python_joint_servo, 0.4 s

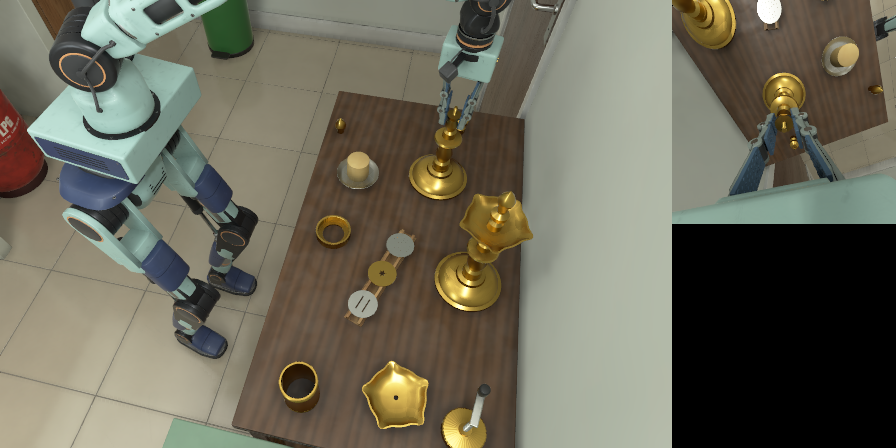R joints -20 56 1 51 -1 73 114, 648 238 205, 0 0 -100, -100 5 0, 26. Torso joints 405. Base. Camera 676 -526 932, -19 51 -84, 94 34 -1
arm.servo_j([-0.356, 0.975, 0.025, 0.890, -0.018, 1.274, 1.992])
arm.gripper.move(0.026)
torso.move(0.405)
base.move(0.000, 0.000, 0.000)

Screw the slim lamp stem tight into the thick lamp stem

arm.servo_j([-0.356, 0.979, 0.025, 0.883, -0.018, 1.278, 1.992])
arm.gripper.move(0.056)
